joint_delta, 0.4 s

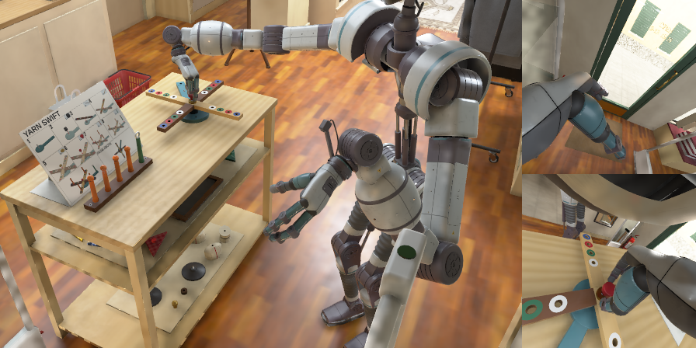R joints 38 65 -13 50 97 -109 -117, 483 -769 106, 1 5 -100, -4 100 4, 24, tips 21 27 153, 22 90 155, 9 54 93. L joints 28 31 6 136 18 -97 95, 620 341 382, 70 -44 -57, -47 -88 10, 119, tips 21 14 152, 30 -130 154, 6 -130 154. Torso joints 560. Base. Camera 1029 1157 1182, -33 -72 -61, -91 41 1

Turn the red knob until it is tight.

R552500431475494473446500t500500500i500500500m500500500 L498499500499500502500500t500500500i500500500m500500500 B500500500
